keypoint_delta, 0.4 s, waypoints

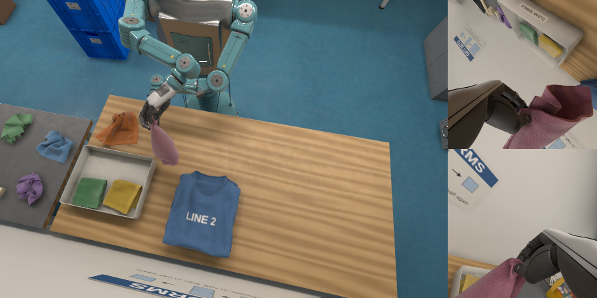R -258 760 416, -40 85 -35, -63 -53 -56, 2, tips 14 42 122, 19 59 125, 4 60 125. L -307 938 475, 50 -5 -87, 87 0 50, 1, tips 17 -42 123, 21 -58 125, 4 -57 124. Base. Camera 1982, -1 93 37, 100 1 0

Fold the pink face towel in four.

R500500500497497498503502503t505525487i501482492m501490495 L500500500517500510483500491t498514502i500494500m500494501
